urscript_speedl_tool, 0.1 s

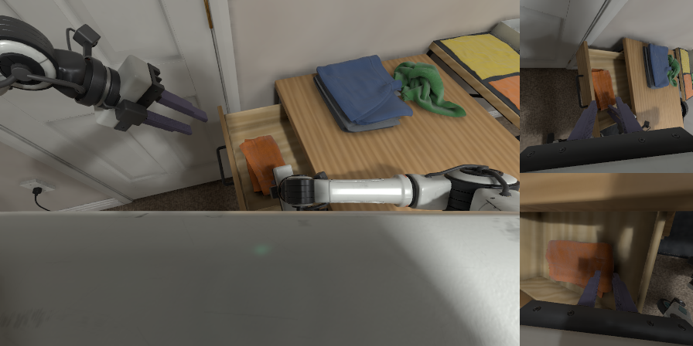R 58 626 261, -11 91 41, 23 42 -88, 29. L -154 348 309, 50 81 32, 79 -57 21, 45. Base. Head 0 63. Camera 1322, 0 89 45, 100 0 0

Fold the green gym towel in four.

speedl(in_tool([-0.002, -0.009, -0.127, -0.30, 0.00, -0.01]), a=5) # right
rq_move(196) # right
speedl(in_tool([0.000, 0.000, 0.000, 0.00, 0.00, 0.00]), a=5) # left
rq_move(165) # left
set_base([0.000, 0.000, 0.00])
set_head([0.00, 0.00])
